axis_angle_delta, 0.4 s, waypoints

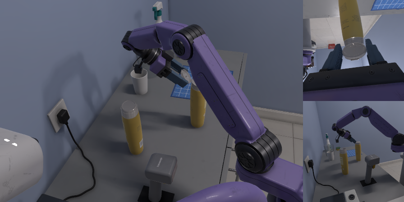R 498 39 225, -37 -65 -66, 86 -51 1, 56. Camera -153 422 780, 70 -28 -66, -43 -90 -8

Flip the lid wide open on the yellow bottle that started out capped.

position: 0.2 0.3 -0.8; rotation: 0.95 0.32 0.01 0.9; gripper: 5.3
